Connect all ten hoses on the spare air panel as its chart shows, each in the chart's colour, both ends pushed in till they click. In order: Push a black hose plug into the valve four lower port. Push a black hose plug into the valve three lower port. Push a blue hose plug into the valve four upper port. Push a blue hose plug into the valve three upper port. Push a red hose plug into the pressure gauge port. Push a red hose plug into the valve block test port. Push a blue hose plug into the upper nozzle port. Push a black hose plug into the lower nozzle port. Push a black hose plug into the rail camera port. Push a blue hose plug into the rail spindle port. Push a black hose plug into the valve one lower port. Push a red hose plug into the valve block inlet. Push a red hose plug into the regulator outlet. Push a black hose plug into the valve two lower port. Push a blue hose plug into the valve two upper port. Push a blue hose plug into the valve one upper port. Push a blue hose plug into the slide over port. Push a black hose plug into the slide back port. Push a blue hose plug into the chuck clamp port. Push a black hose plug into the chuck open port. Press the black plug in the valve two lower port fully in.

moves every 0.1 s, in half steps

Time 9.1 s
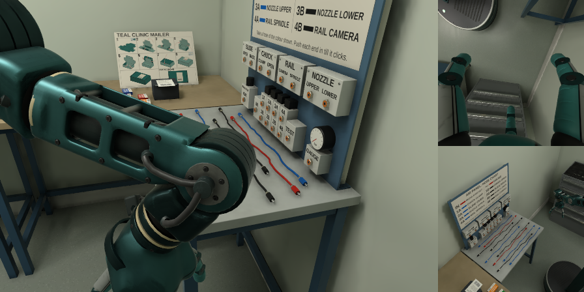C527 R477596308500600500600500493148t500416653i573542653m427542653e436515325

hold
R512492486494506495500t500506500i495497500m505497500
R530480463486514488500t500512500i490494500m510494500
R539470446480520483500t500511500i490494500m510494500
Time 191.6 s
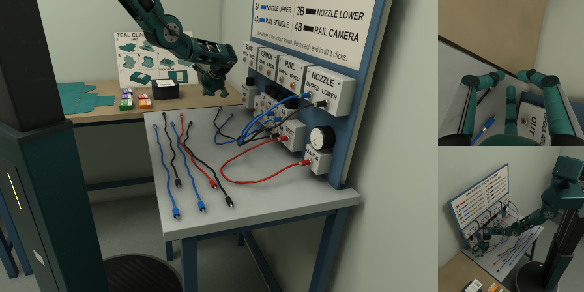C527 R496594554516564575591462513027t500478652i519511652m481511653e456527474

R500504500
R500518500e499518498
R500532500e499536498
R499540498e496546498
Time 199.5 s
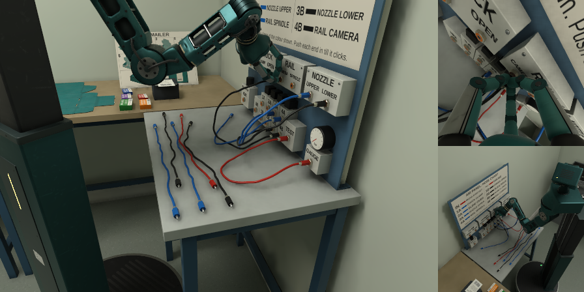C527 R539556468565572525554480418000t500489651i500500646m490506652e454543440

Rt500529480i477487477m536478465
R515500504t500530479i476486475m537477463
Rm538477463
R512500503t500516491i487492489m522487485
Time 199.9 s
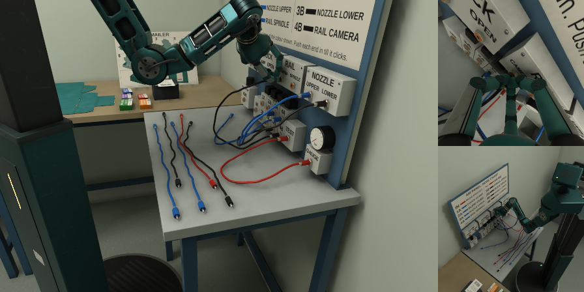C527 R539555468565572525554480418000t500490651i500500646m490506652e454543440

R508500504t500499500i500500501m501500500
R505500504i501501500m499500500
Rt500499500i502501500m499501500
R500502500t500494500i510506503m494503500
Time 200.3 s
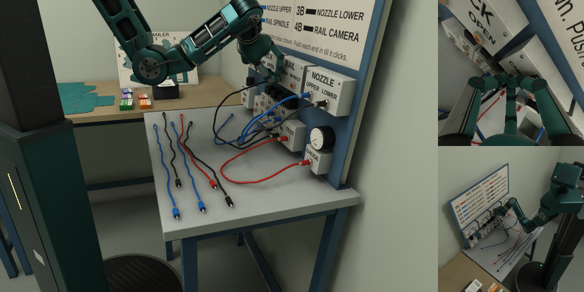C527 R540555468566571525553480418002t500487652i501501646m488507653e454543440

R496500498t500493501i514508505m492505500
R493502498501500492500t500493501i513508505m492505500
R494506499506502478500i509505503m497502500
R493510500509502468500i507504503
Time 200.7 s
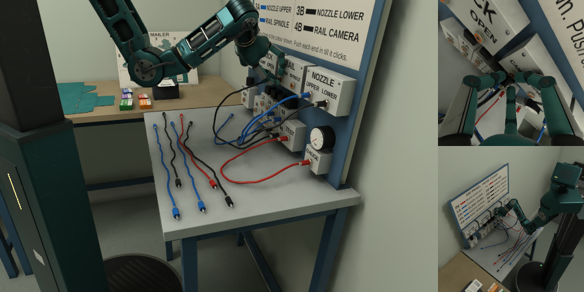C527 R539556468571566526552478417023t500479652i515509651m481511652e449545440

R493510500509502466500i504502502
R492510499509502466500
R492510499508502464500
R493512500508502464500
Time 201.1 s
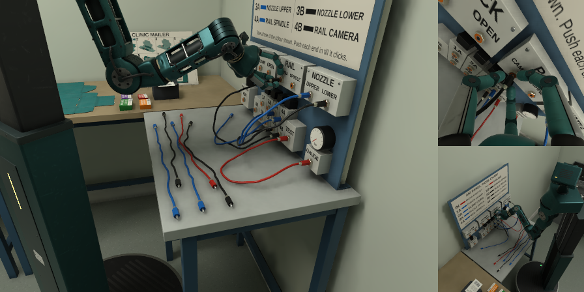C527 R538557468585545529544471415026t500479652i519511653m481511652e435550439

R494512499509502466500
R494512499511502464500
R494510499510502463500
R494508499507502472500
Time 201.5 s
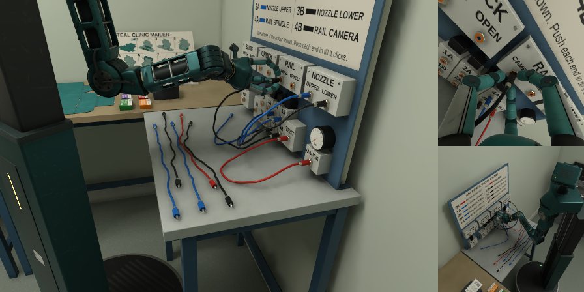C527 R537559468594519530535467412026t500479652i519511653m481511652e424552440

R497504500
hold
R501500502499500498500
Rt500505500i495497500m504498500
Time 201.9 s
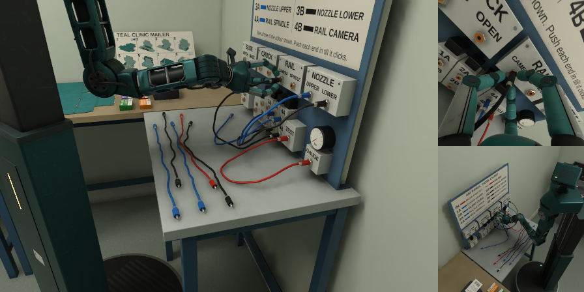C527 R537559468595514529532466412026t500479652i519511653m481511652e422552440

R498500501500500500500
Rt500505500i495497500m504498500
Rt500505500i495497499m504497500
Rt500505500i495497500m504498500
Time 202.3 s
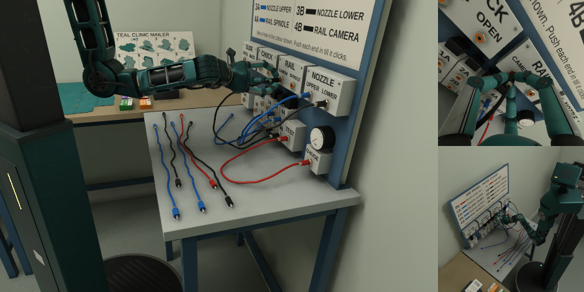C527 R537559468595513529532466412014t500485653i513507653m486508653e422552440

Rt500505500i495497500m504497500
Rt500500499i500500499m505497500
Rt500508496i490494494m509495495
Rt500521488i475485481m524486482
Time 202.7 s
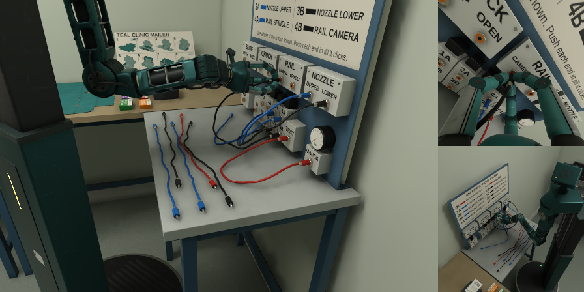C527 R537559468595513529532466412010t500487653i511506653m489507653e422552440

Rt500526484i470482476m529484476
Rt500524485
Rm527484478
hold
hold
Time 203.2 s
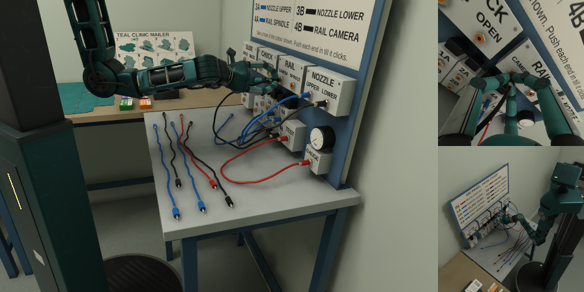C527 R537559468595513529532466412007t500488652i510506652m490506652e422552440

R502502499500494500500
R506500498502490499500
R510500500t500525484i470482475m529483476
R518500504500498500500t500528481i467480471m532482472
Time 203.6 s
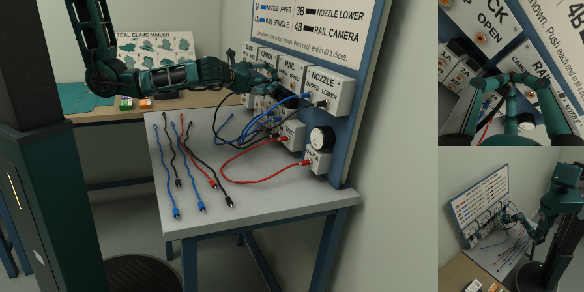C527 R537559468593513534536466413006t500489652i510506652m490506652e424552439

R525500506t500530478i464479466m535480467
R532500509t500532477i463478464m536479465
R536500511i463478465m536479466
R537500510
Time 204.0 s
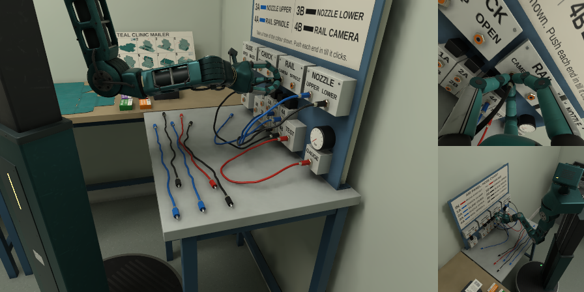C527 R539559468593513534536466413006t500489651i510506651m490506651e427551439

hold
R530502507
hold
hold
R521502504
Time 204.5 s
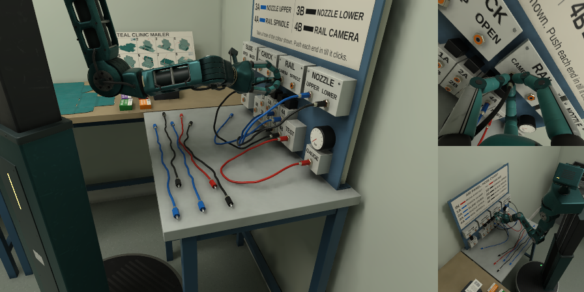C527 R539559468593513534536466413006t500489651i510506651m490506651e427551439

R508502501
R502502499
R496502498
R494502499
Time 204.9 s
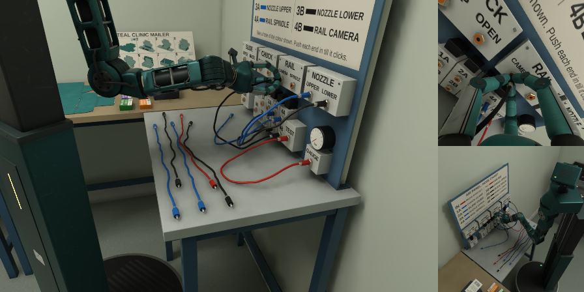C527 R538559468593513534536466413006t500489652i510506651m490506651e425552440

hold
hold
R497500500t500517490i478487485m521488485
R500500500t500501500i499500500m501500500
Rt500499500i501500500m499500500
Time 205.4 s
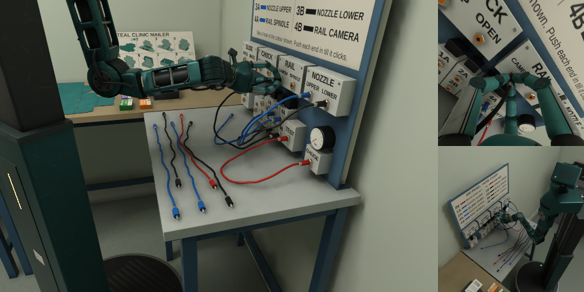C527 R538559468593513534536466413008t500488652i510506652m489506652e425552439

R501500502t500499500i501501500m499500500
Rt500499499i501500499m499500499
R500498500t500498499i501501499m499501499
R486494495t500491500i508504500m493504500
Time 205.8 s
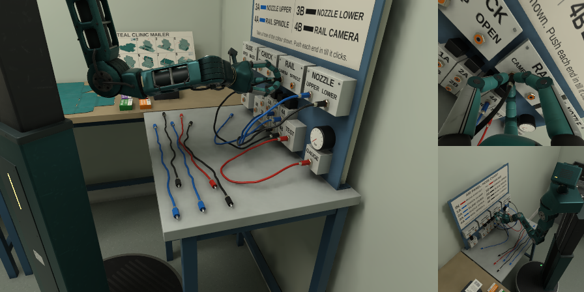C527 R538559468593513534536466413012t500485652i513507652m487507652e425552439

R470488490i508505500m492505500
R454478485i506503501m494503501
R446468481
R444460482
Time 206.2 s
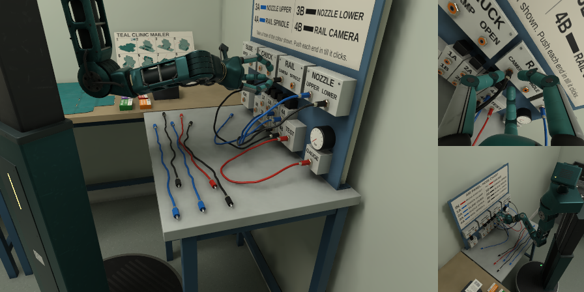C527 R530555465593513534536466413029t500477652i520511652m480511652e418552440

R448456481
R457458482
R465466486
R481480492
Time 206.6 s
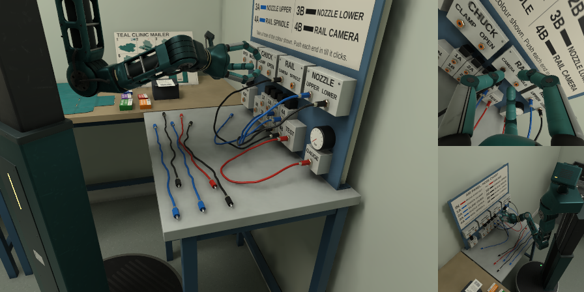C527 R520546462593513534536466413029t500477652i520512653m480512652e411552441

R493492498
hold
hold
hold
hold
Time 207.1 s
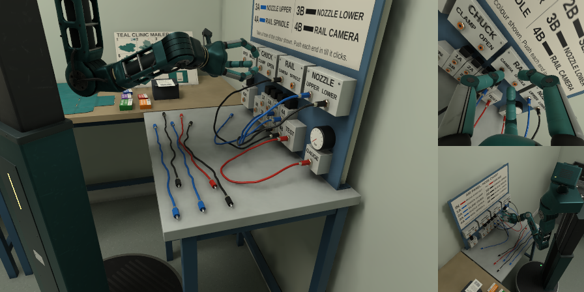C527 R519545462593513534536466413029t500477652i520512653m480512652e411552441

R500496500
R500484500e502484499
R500474500e500472500
R500474500e500468500
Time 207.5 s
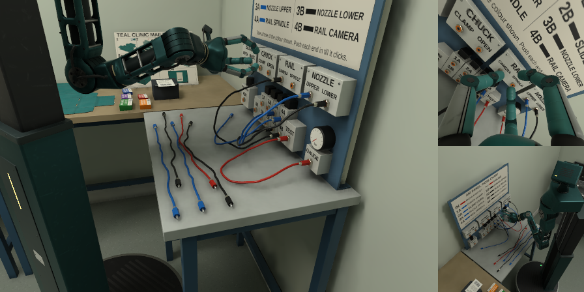C527 R519542462593513534536466413029t500477652i520512653m480512652e411549441

R500486500e500482500
hold
hold
R495506524492488503500t500501500i499499500m501499500
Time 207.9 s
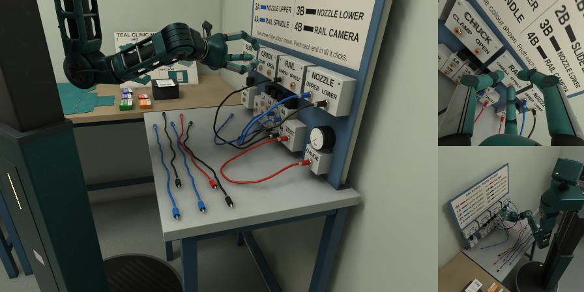C527 R519540462593513534536466413029t500477652i520512653m480512652e411547441

R492514549488478507500t500503499i496497498m504498498
R489528568486474508500t500501500i499499500m501499500
R488542577484474509500
R484552582484474509500
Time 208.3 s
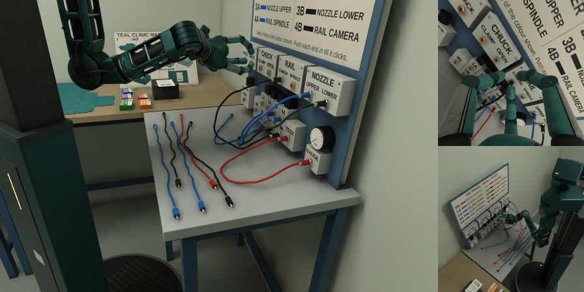C527 R517546475586522547551460424026t500479652i518511652m481511652e414547440

R484556582484474509500
R484560579484474509500
R486564578484474509500
R486566575484474509500
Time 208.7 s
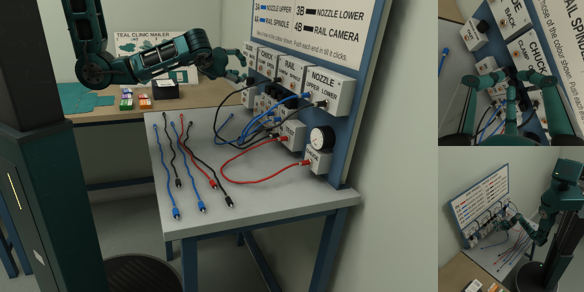C527 R514559492574532558567456440026t500478652i519511653m481511652e418547441

R488568574484474509500
R488570571486474511500
R488572571486474511500
R487572570484474509500
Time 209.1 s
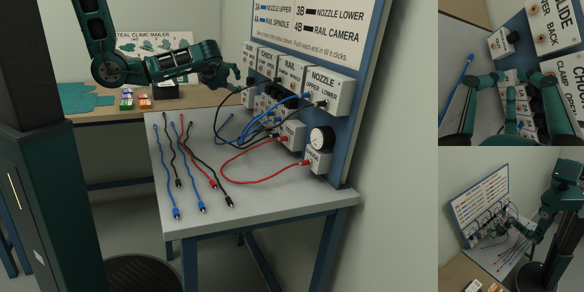C527 R511574507560544567579456458026t500478652i519511653m481511652e427546443

R489572568484474509500
R490572567484474509500
R491572564484474509500
R493568558484474509500
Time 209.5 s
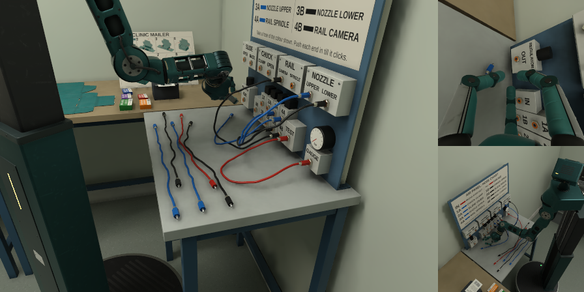C527 R508590522544554571588457478026t500478652i519511653m481511652e438544450

R498562551484476509500
R500552543486478508500
R498540531489482508500
R498524517494488505500
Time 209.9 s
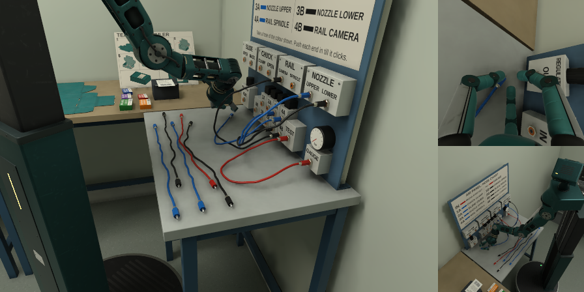C527 R507601531530563572592461496026t500478652i519511653m481511652e451537459

R499510506
R500502500
hold
hold
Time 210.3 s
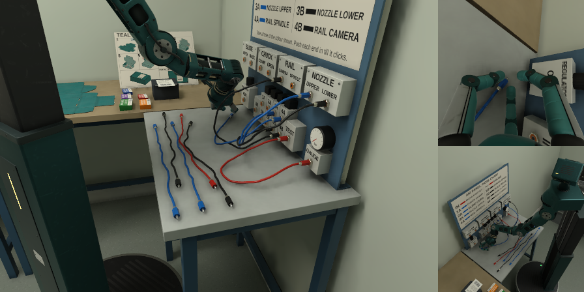C527 R507603532528564572592461499026t500478652i519511653m481511652e453536461

hold
R513512498
R524526495500502500500
R521530494
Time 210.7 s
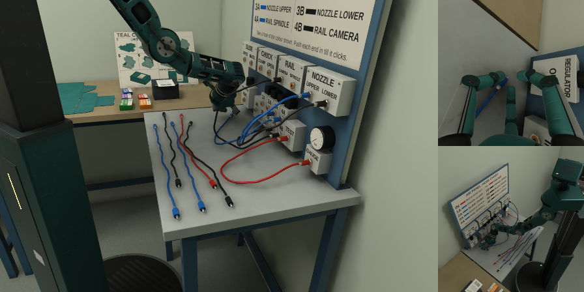C527 R510605532528564572592461498026t500478652i519511653m481511652e457533462

R508528497t500502500i497498500m502499500
R500518500t500504500i495497500m504498500
R497510500t500504500m504498500
R498506501t500504500i497498500m504498500
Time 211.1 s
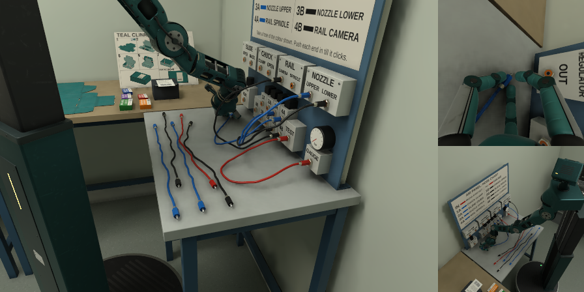C527 R511609531528564571592461498019t500482652i515509653m484509652e461530464

R500506500t500503499i495497498m504497498
Rt500509496i486492492m513492493
R502506499498500501500t500513493i482490488m518490489
R500506500t500510495i489494493m514492492
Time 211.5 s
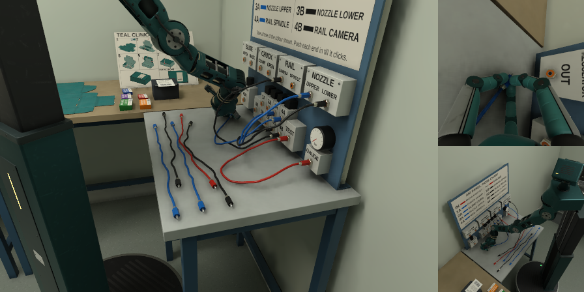C527 R511610531528564571592461498004t500486651i503502647m488507651e462529464

R499508498i495497497m512493493
R499510498t500518490i487492490m521488485
Rt500526483i477487480m530482474
R499512498t500529480i474485475m533481470
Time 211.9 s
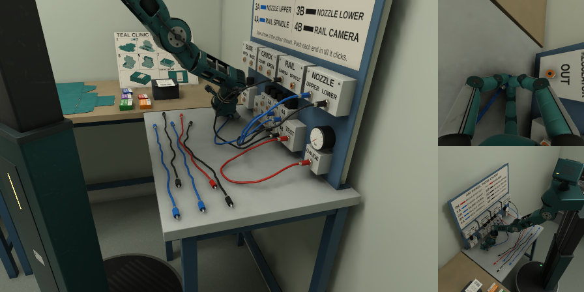C527 R511610531528564572592461498002t500487650i503501646m490506650e463528465

Ri475485476
Rt500526482m533481470
hold
Ri476486478
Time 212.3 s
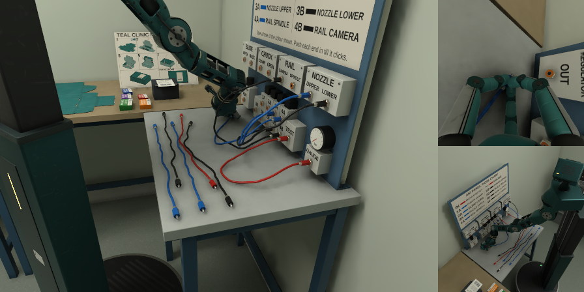C527 R511610531529564572592461498000t500489649i502501645m490506650e464528465

hold
R496512498
R496510498
R496506498
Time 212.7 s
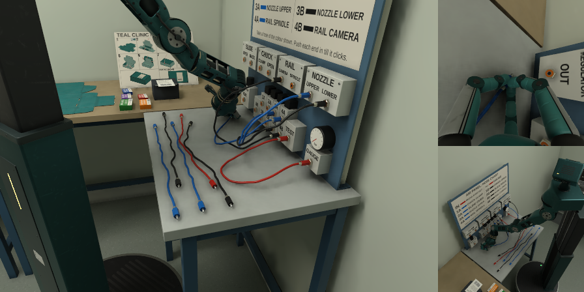C527 R511610531529564572592461498000t500489649i501501645m490506650e463529465

R496496498
R492484493
R485466484499502498500
R478454474498506497500t500521487i482490484m529483476
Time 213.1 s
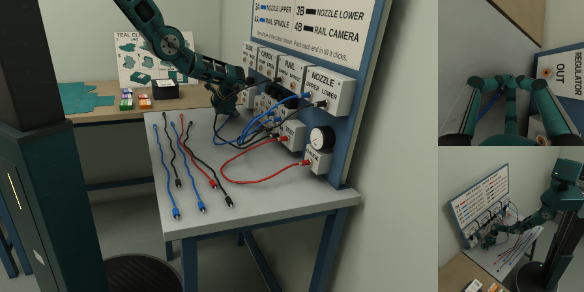C527 R510607530529565571592461498000t500489649i500500645m490506650e456534461

R467450462496510495500t500518489i485491487m526485479
R458448451498512494500t500521486i481489483m529483474
R450448440497516492500t500525482i477487477m534481468
R445450434494518492500
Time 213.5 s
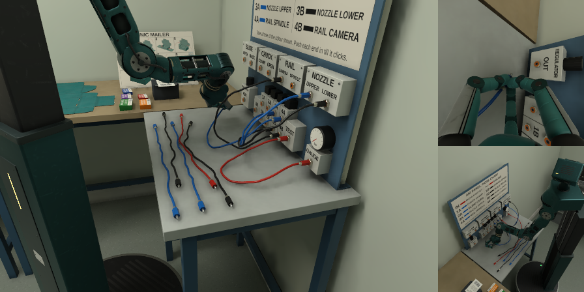C527 R502596520537565566590458491000t500489649i500500645m490506651e437544451

R444450429494520492500
R449452426494520492500
R453452420496522491500
R460452417496524491500
